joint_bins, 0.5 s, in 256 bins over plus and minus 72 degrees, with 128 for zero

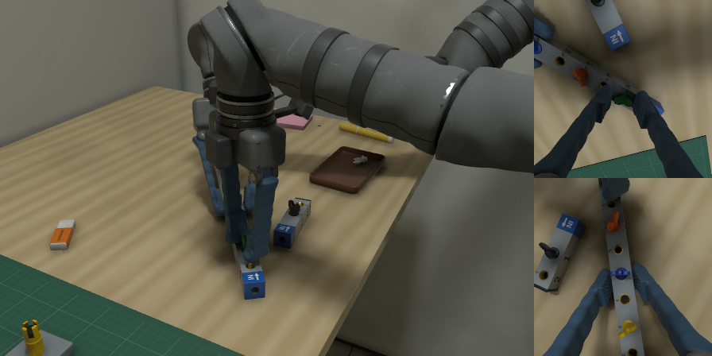R joints 43 -2 11 65 145 144 32, 629 -157 820, -2 50 -86, 100 3 0, 24. L joints 63 -4 -54 52 87 -122 -69, 625 -27 844, 0 0 -100, -42 91 0, 29. Camera 686 507 1207, -14 -88 -46, -99 15 1

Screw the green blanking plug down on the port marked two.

128 128 128 128 128 128 128 0 127 127 131 128 126 127 234 60
